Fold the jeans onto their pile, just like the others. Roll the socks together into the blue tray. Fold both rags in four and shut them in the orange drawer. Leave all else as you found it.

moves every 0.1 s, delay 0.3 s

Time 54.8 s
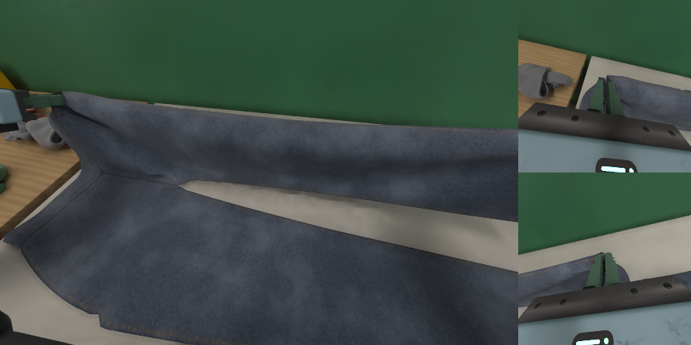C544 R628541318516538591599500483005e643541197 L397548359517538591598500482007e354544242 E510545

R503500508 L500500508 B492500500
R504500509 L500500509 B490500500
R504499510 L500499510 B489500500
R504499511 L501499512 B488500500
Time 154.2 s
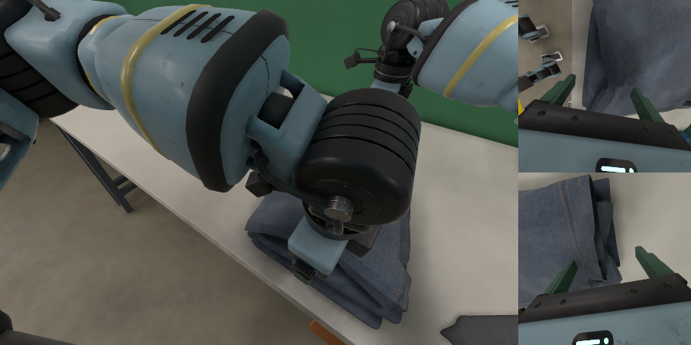C544 R565567363502600503552497585105e584525288 L524573294514597518561477576100e443511308 E510545

R510485491501503500500 L486479510499508502500
R511495490502506500497 L485487510499507503500
R513500487502508501500 L482491511499507504500
R515501485502508501500 L479492512500508504500
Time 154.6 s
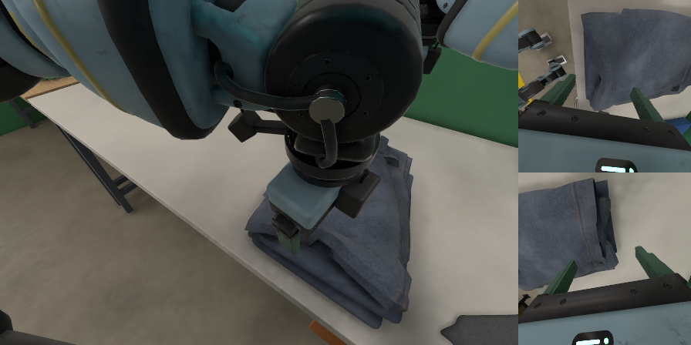C544 R568552360502600503552496585108e587519285 L519558298516597516570477568100e435508307 E510545

R518500482502508501500 L477492512500508504500
R519500480502508501500 L475493513499508504500
R522500477502508501500 L472494514499508504500
R524501475501507500500 L470495515499508504500
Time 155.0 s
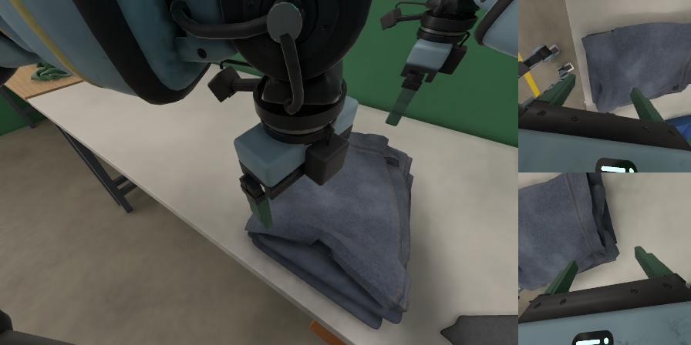C544 R574552354502600507562494579103e600519279 L511554302513598514578482560100e428508307 E510545

R526500473501507500503 L468495516499507504500e475502495
R527500471502508501500e532500471 L466495517500507504500
R529500468502508501494 L464496518500508504500
R531500466502508501500 L463498518499508504500
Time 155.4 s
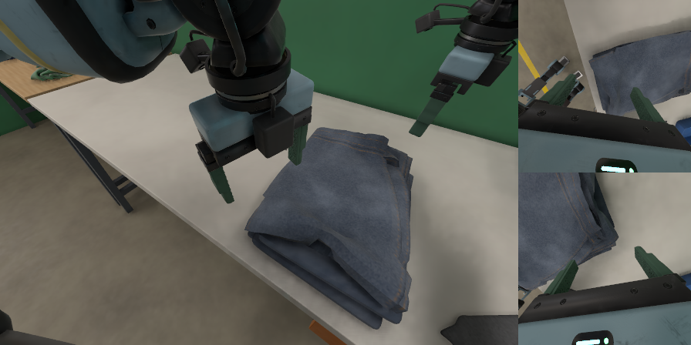C544 R584552344502600509570492571105e615521269 L499551308509599511586487550100e417510306 E510545

R533501465501508501500 L460499520499508505500
R532500467501507501500 L461499520500507504500
R520500479 L476499512500504503500
R506500492500501500500 L492499504
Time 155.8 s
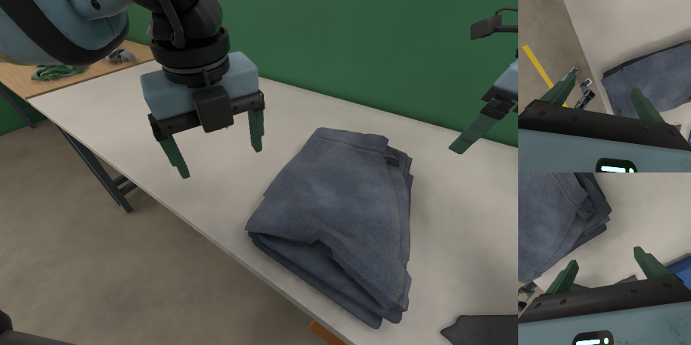C544 R597552330502599513578490561100e629522254 L483550316504600509592492540100e405513303 E510545

L500500501
L500501501500500500500
L500500500
R500500500
